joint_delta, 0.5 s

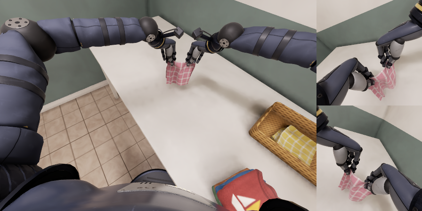R joints 100 33 -106 87 -100 41 -128, 646 -64 168, -4 28 -96, 97 26 4, 0, tips 17 42 125, 22 55 127, 5 50 127, -13 47 122, -28 49 109. L joints 97 27 -102 85 76 -45 57, 645 14 168, -4 -27 -96, -96 26 -3, 0, tips 16 -37 125, 22 -51 126, 4 -51 126, -12 -43 120, -27 -49 109. Torso joints 656. Base. Head 8 56. Camera 121 10 555, 55 8 -83, 14 -99 0

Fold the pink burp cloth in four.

R500501500500500500499500t502535481i497477490m500487493r500500500 L500501500500500501500501t504463481i497521490m500510495r500500499l500500500 B500500500
